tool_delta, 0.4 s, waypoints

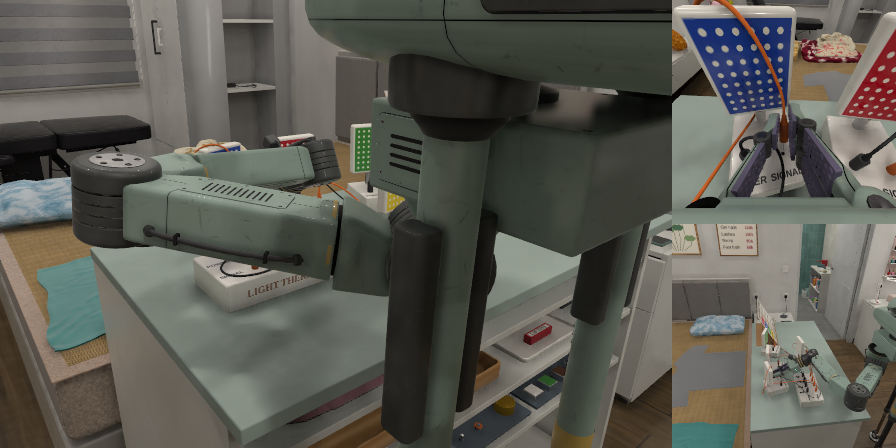R -167 332 1029, -56 44 70, 77 -2 63, 10. Base. Camera 1272, 0 36 93, 100 -1 0

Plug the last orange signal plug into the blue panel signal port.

R485500506500500500490 B500500500
